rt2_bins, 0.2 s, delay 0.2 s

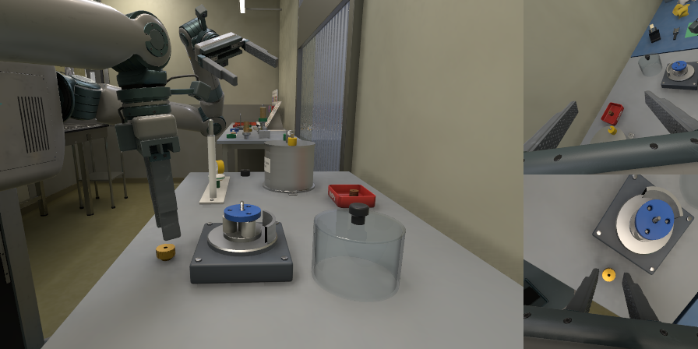R 571 -125 908, 7 5 -100, 68 -74 1, 46. L 599 262 1172, 81 -38 -44, -56 -74 -37, 128. Base. Camera 822 -513 1088, -25 94 -22, 97 25 0

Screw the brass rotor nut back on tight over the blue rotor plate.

0 128 128 128 128 128 128 164 128 128 128 128 128 128 0 128 128 128
